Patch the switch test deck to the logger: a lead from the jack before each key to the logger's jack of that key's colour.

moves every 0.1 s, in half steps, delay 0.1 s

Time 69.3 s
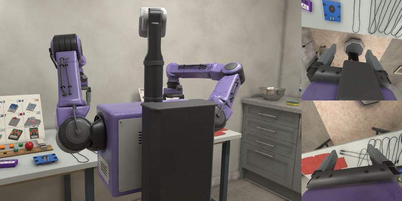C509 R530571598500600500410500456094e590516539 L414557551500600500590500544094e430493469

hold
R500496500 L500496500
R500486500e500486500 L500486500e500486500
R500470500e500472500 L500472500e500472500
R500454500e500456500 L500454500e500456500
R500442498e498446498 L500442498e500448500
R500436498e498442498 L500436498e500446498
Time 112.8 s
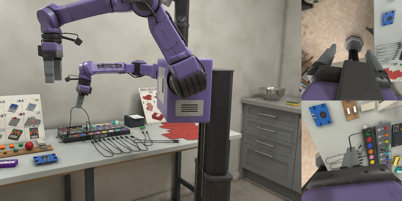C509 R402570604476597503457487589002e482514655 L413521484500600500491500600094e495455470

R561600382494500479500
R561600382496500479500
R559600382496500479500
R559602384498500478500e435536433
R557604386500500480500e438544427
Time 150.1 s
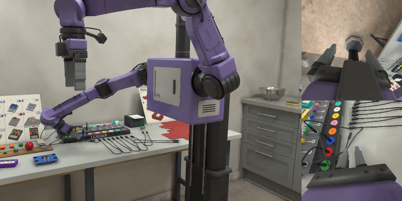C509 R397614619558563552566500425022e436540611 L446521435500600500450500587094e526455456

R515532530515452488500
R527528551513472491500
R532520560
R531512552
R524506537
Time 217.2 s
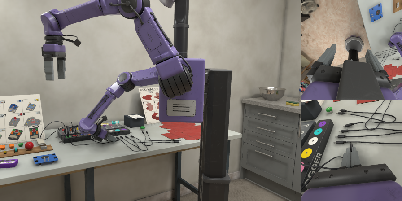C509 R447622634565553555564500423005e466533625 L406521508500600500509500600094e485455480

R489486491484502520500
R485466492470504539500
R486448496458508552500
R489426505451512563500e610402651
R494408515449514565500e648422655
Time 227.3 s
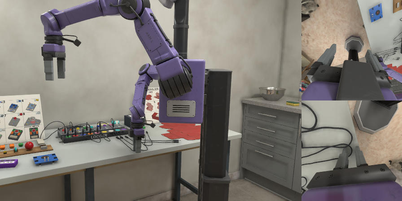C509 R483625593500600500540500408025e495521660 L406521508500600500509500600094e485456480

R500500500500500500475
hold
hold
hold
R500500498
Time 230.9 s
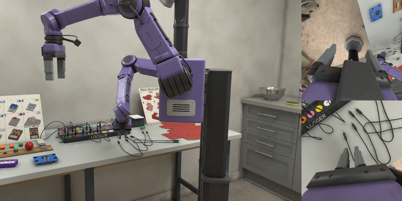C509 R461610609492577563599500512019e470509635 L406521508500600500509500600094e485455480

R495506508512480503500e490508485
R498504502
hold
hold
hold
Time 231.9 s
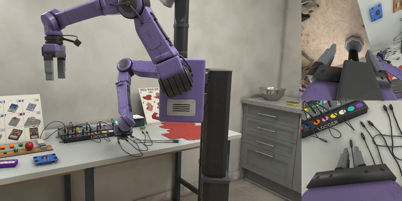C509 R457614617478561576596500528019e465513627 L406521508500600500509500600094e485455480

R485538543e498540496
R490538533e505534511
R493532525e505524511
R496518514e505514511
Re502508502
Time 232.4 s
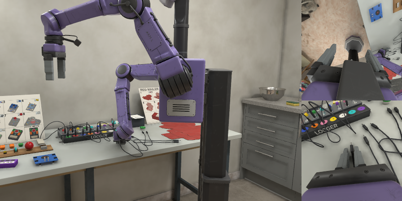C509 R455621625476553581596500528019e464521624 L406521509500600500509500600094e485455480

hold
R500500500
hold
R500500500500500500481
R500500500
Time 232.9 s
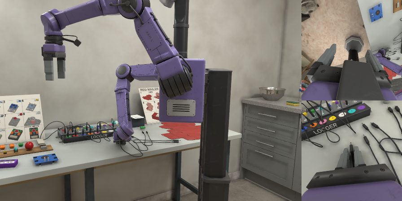C509 R455622625476553581596500528017e464522625 L406521508500600500509500600094e485455480

hold
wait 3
R500476502498500498500
R498448504492500497500e516448536
R493412513477502493500e549412584
R488390521461502490500e596390633
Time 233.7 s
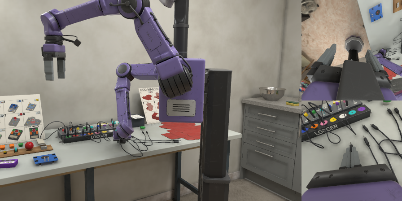C509 R454619626477554581596500528005e465518627 L406521508500600500509500600094e485455480

R480380534449502484500e647394663
R471382543441502484500e687428663
R462392554437504483500e704474643
R455404561435506483500e691516611
R448418573433508483500
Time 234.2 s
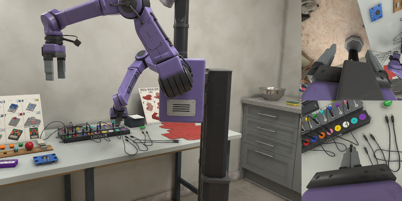C509 R450596633485581557597499526005e494500657 L406521508500600500509500600094e485455480

R443434580433510485500
R440452586431514486500
R440468588431518486500
R442486588429522488500
R446506585431526490500
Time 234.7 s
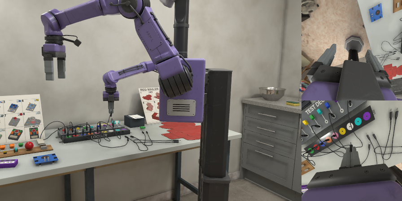C509 R439582649499599512598499518005e516507667 L406521508500600500509500600094e485455480

R451530579432530497500
R458552572436536499500
R469580559439542503500
R479600546447546506500
R491606531459544506500
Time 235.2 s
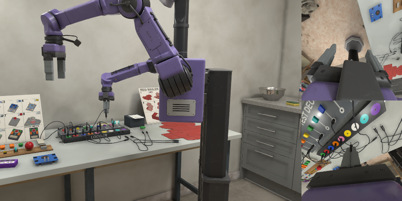C509 R429589665500593464600498496005e505510664 L406521508500600500509500600094e485455480

R498596518473536505500
R500566498486522502500
R500534482494512501500
R499510470
R500504466
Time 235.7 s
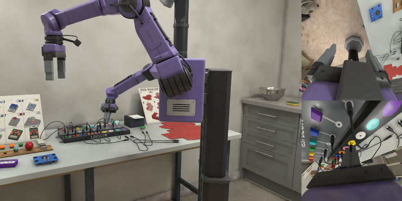C509 R427606668487584447596499473005e500520662 L406521509500600500509500600094e485455480

R499506474
R500510486
R501516494
R500518498
R500514500
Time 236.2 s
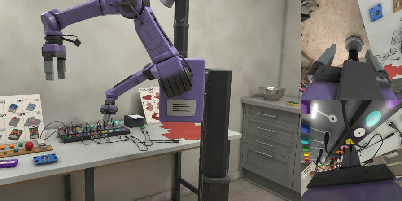C509 R427608664487584447596498473005e501520663 L406521508500600500509500600094e485455480

R500508500
hold
hold
hold
R500518500
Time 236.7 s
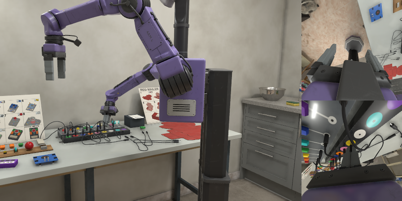C509 R427609664486583447596498473005e500520662 L407521508500600500509500600094e485455480

R500532500
R500540500
R502544500
R502538502
R502532502
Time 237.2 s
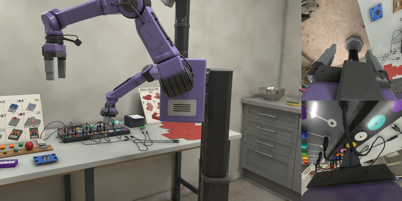C509 R427611663485582446596499473005e498523661 L407521508500600500509500600094e485455480

R502516502
R502500502
R502496502
R502494500
hold
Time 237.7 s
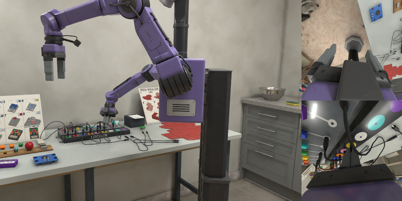C509 R427611664487583446596498473005e499522662 L406521508500600500509500600094e485455480

hold
hold
hold
R500496500500500500514
hold
hold
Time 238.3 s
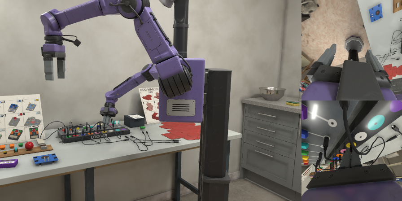C509 R427611664486584447596498473019e499521662 L406521509500600500509500600094e485455480

hold
R504488502e513498506
R507464507e527490513
R525432495
R548406465500500502500
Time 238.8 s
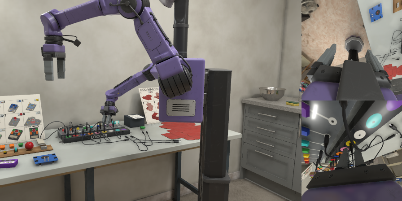C509 R428608664487584447596498473019e501521663 L406521509500600500509500600094e485455480

R561410440500512500500
R558438430502534500500
R543472434508558497500
R533494441515576492500
R526502445522582484500
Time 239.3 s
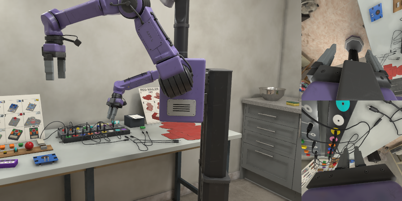C509 R438595653477586454588499453019e527519669 L407521508500600500509500600094e485455480

R526506445531580473500
R529514441539568460500
R531524441544554444500
R528534445548538433500
R528540451550524425500
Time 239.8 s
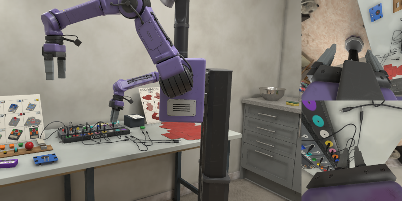C509 R444597641486598489555499416019e532521670 L407521508500600500509500600094e485455480

R525546458549514419500e284432434
R520546464547506417500e283458402
R518546468545504420500e300490379
R511542473540500428500e329520371
R506536481533500441500e374540386
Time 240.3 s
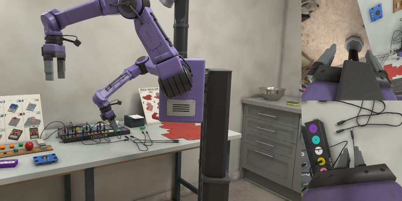C509 R449607633542588522546500411019e490509656 L406521508500600500509500600094e485455480

R503528488523500458500e417540412
R503518492513500475500
hold
hold
hold
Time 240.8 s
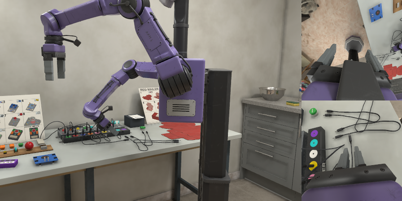C509 R450612631562571533547500411019e472515639 L406521508500600500509500600094e485455480

R500500500500500500500
hold
hold
R515508510505498489500
R530516519513498477500
R541524527518496468500
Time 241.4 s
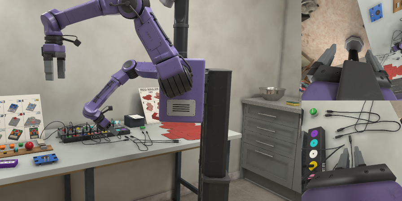C509 R450612632563570533547500412019e472516638 L406521508500600500509500600094e485455480

R543526529518496468500
R541534527513498477500
R538540522
R532538518502500496500e507532509
R523530513
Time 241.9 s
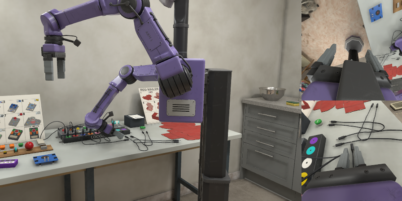C509 R459618637574553541548500412019e468524633 L406521508500600500509500600094e485455480

R513518507
hold
hold
hold
R500500500500500500481
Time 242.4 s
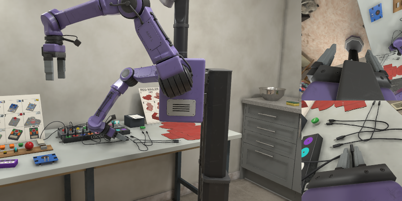C509 R462622639574553541548500412019e469527634 L406521508500600500509500600094e485455480

hold
hold
hold
hold
hold
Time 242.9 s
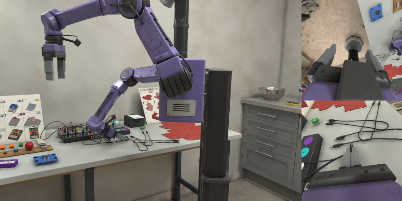C509 R462622639574553541548500412005e469527634 L406521508500600500509500600094e485455480

R492494495495500510500
R483484492487500523500
R477460491478500540500
R472434495470500553500
R464408502465500561500e612406615
R455390509465500561500e631422609
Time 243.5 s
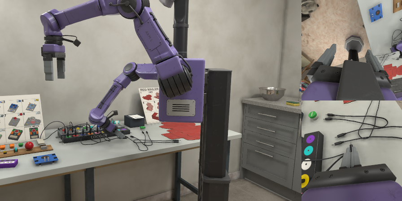C509 R458617638563569535549500413005e475517643 L406521508500600500509500600094e485455480

R438382517468500557500e629452591
R425382526470500553500
R406388534473500547500
R393398541475500546500
R380414547477500542500
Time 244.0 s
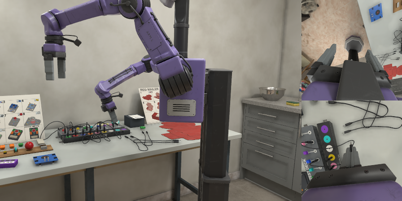C509 R445593641528595515549500413005e500506662 L407521508500600500509500600094e485455480

R370428552477500542500
R361446555477500542500e479504492
R355464557477500542500e465516486
R353488556477500542500
R353510556477500544500
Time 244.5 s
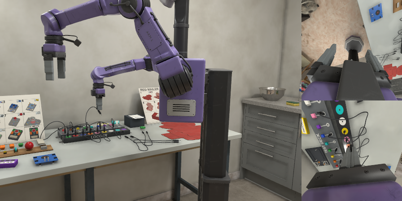C509 R418579652498600498549499413005e500505661 L406521508500600500509500600094e485455480

R361538555477500546500
R376566553477502548500
R407600544477502546500
R438622533477502544500
R470624521482502534500
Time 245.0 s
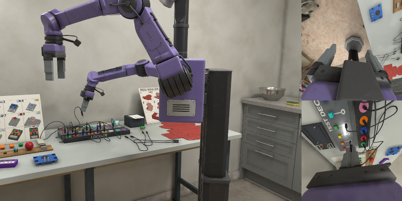C509 R391586663468593481549499413005e488516655 L406521508500600500509500600094e485455480

R489608511487502525500
R502572498494500513500
R509540489
R510514481500500502500
R512506481
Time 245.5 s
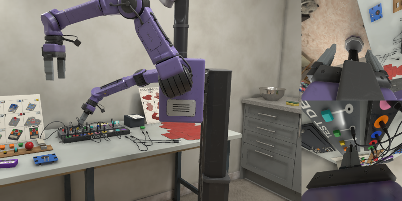C509 R387606665453584473549500413005e487529653 L406521509500600500509500600094e485455480

R508506485
R505510492
R502516498
R500520498
R500516500
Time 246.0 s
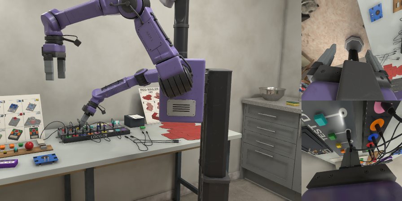C509 R389608663453584473549500413005e488528655 L406521508500600500509500600094e485455480

hold
hold
hold
hold
R500516500
R500528500
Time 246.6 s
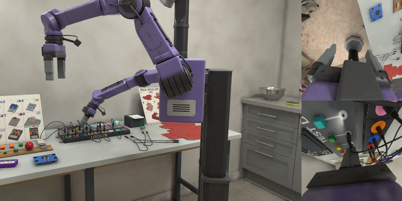C509 R389609663452584473549500413005e488530654 L406521508500600500509500600094e485455480

R500540500
R502544500
R502538500
R502536500
R500518500
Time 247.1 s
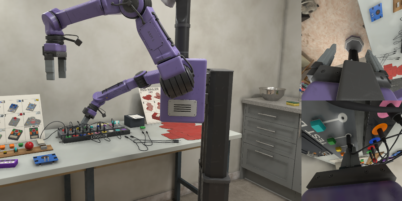C509 R389611663450582473548501412005e487532653 L408520507500600500509500600094e485455480

R500500500e506492505
R500496500
hold
R500496500
hold
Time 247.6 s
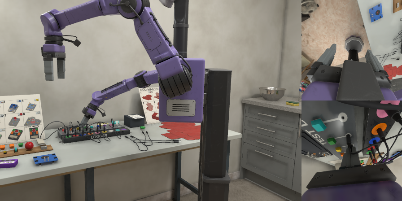C509 R388611663453584473549499413005e488531654 L406521509500600500509500600094e485455480

hold
hold
R500496500500500502514
hold
hold
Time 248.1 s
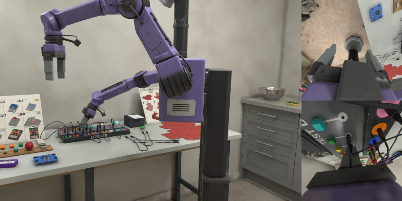C509 R388611663453584473549500413019e488531654 L406521509500600500509500600094e485455480

hold
R506490501
R516466500
R536434488500488500500
R560408464500468498500
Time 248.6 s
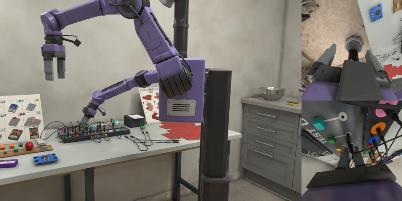C509 R389609663452584473549500413019e489529655 L406521508500600500509500600094e485455480

R582400431502452496500
R595406400505446492500
R585430403505454492500
R556460434
R525486471
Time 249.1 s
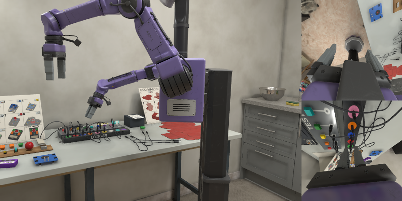C509 R404591649463585463571500429019e504518664 L407521508500600500509500600094e485455480

R507498491500496498500
R500502498
hold
hold
B500500493
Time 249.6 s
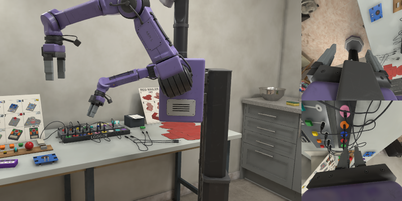C509 R407589646466586462575500433019e507517665 L406521509500600500509500600094e485455480

B500500481
R502500502 L500500502 B500500465
B500500452
R503500506 B500500441
L502498504 B500500432
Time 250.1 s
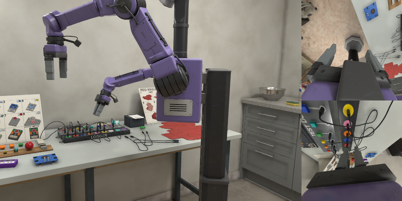C509 R417589656463586465569500428019e518517668 L404521520500600500517500599094e480455485

L502500502 B500500425
R502498500 B500500421
B500500420
B500500421
B500500425
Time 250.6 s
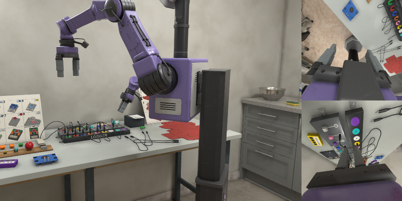C509 R454589685456586476548500412019e554517670 L406521557500600500542500591094e470455503

B500500432
B500500441
B500500452
R496500498 B500500465
R496500498 B500500480
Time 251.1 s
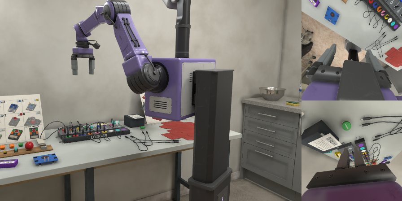C509 R491589702451586486526500404019e584518664 L415521588500600500562500579094e465455521

L496500496
R494500497
hold
hold
hold
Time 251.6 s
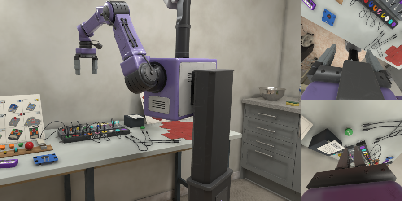C509 R496589703451586488523500403019e589517663 L416521592500600500565500576094e464455524

R502500500
hold
hold
hold
R498502468503494492500
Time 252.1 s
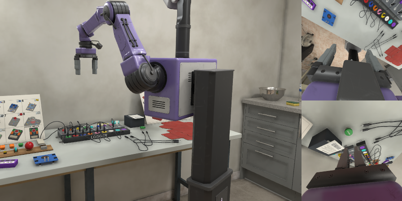C509 R496589703451586488523500403019e589517663 L417521592500600500565500576094e464455523

R495506431504488484500
R493512383506486479500
R490514350506486479500
R488516330506488481500
R487518324506490481500e494490501
